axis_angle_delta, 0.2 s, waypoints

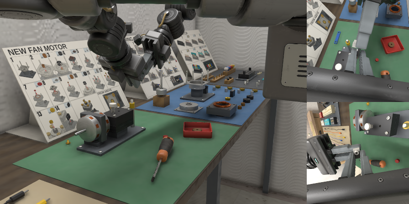R 491 -9 190, 12 76 -64, 16 -65 -74, 13. L 495 16 172, 14 -75 -65, -98 0 -20, 9. Base. Camera 57 739 345, 45 -85 -26, -89 -46 -1

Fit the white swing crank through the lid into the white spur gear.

right position: 0.0 0.0 0.0; rotation: -0.62 -0.64 -0.46 0.1; gripper: 0.0
left position: 0.0 0.0 0.0; gripper: 1.8
base: 0.0 0.0 0.0
